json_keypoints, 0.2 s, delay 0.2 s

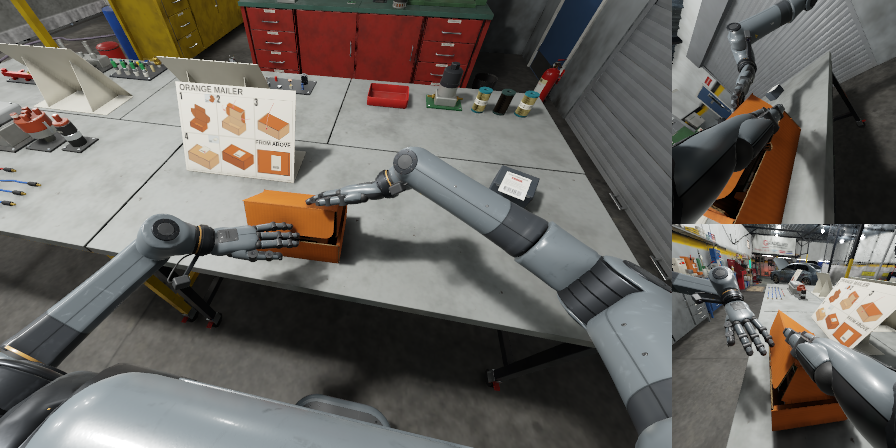R 510 77 154, -49 24 -84, 39 92 4, 28, tips 58 103 74, 33 143 96, 6 153 101, -22 144 96. L 415 257 95, 16 -22 -96, -51 82 -27, 27, tips 58 -103 74, 33 -143 96, 6 -150 106, -22 -143 97. Base. Camera 124 15 653, 61 12 -78, 19 -98 0
{"right": {"points": [569.7, 47.6, 254.4, 501.2, 54.5, 153.3, 519.7, 98.7, 155.1], "thumb": [58.3, 103.3, 73.9], "index": [33.3, 142.7, 96.1], "middle": [5.6, 152.7, 101.5], "ring": [-21.9, 144.3, 96.5]}, "left": {"points": [395.8, 283.1, 210.0, 403.4, 275.6, 88.2, 427.1, 237.6, 100.9], "thumb": [57.8, -103.1, 73.8], "index": [33.3, -142.9, 96.1], "middle": [5.6, -149.7, 105.7], "ring": [-21.8, -143.2, 97.5]}, "base": [0.0, 0.0, 0.000]}

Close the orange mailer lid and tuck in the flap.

{"right": {"points": [554.1, 47.6, 243.7, 495.3, 54.8, 136.8, 513.1, 97.9, 140.1], "thumb": [58.5, 103.1, 74.1], "index": [33.5, 143.0, 96.0], "middle": [5.6, 150.4, 103.9], "ring": [-22.0, 144.6, 96.1]}, "left": {"points": [407.2, 283.8, 197.3, 414.6, 276.4, 75.5, 438.6, 238.5, 88.1], "index": [33.2, -143.0, 96.0], "middle": [5.6, -152.7, 101.6], "ring": [-21.7, -144.0, 97.0]}, "base": [0.1, 0.0, 0.000]}
